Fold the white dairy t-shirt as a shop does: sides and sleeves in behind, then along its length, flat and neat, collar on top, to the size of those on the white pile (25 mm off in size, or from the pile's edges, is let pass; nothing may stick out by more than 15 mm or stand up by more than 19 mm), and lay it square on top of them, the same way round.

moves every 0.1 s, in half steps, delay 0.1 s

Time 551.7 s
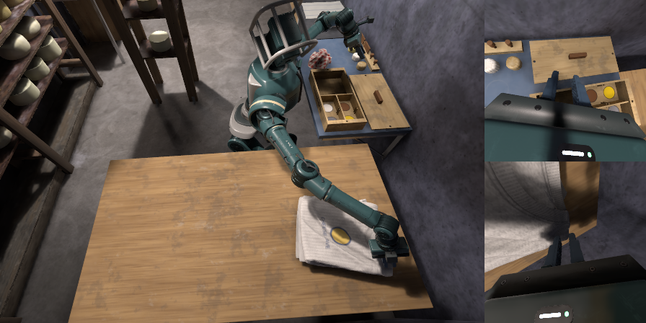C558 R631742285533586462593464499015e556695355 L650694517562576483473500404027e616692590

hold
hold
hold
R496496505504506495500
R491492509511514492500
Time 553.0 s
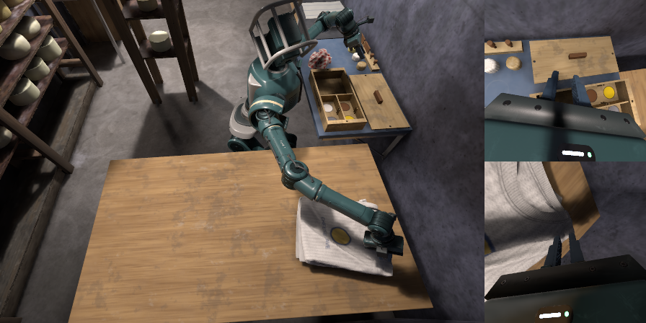C558 R625737290538588471581454465015e546693352 L650694517562576483473500404027e616692590

R482486514520524485500
R482486514519524487500
R483486516519526487500
R483486516520526485500
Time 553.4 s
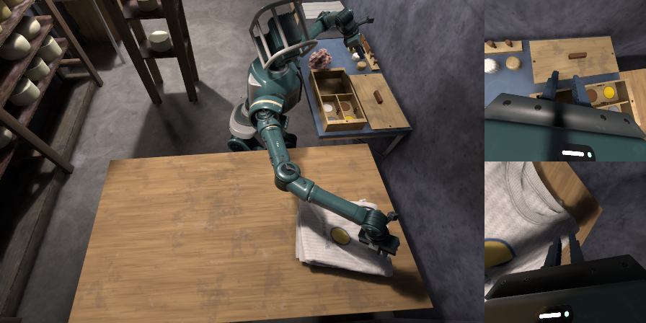C558 R621734293542588476568452444015e539693351 L650694517562576483473500404027e616692590

R482486516520526485500
R482484516520526485500
R483484516519526487500
R482486516519524487500
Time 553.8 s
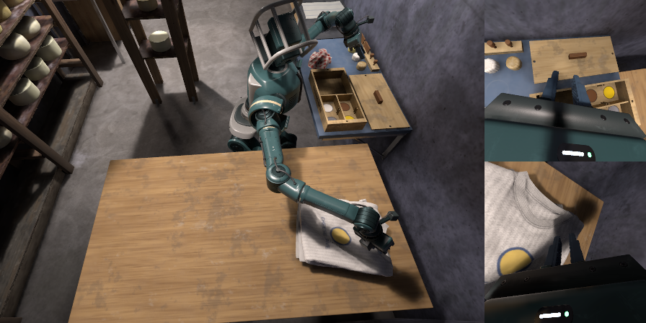C558 R618731296547586480549456425015e531694350 L650694517562576483473500404027e616692590

R482486516520524485500
R482486514520526485500
R484486515519526487500
R484486515519524487500
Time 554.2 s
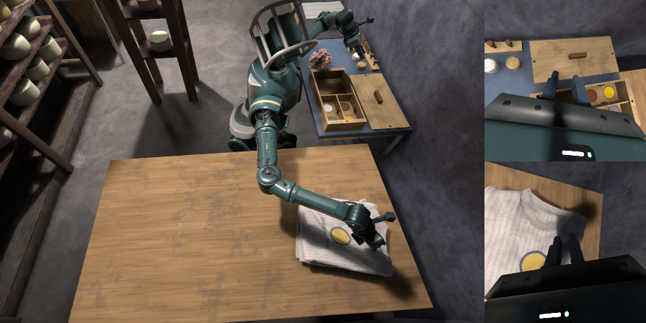C558 R614727300553583483529464411015e524696350 L650694517562576483473500404027e616692590

R482486514518524486500
R482486514518524486500
R484486515518524486500
R486488516517522488500
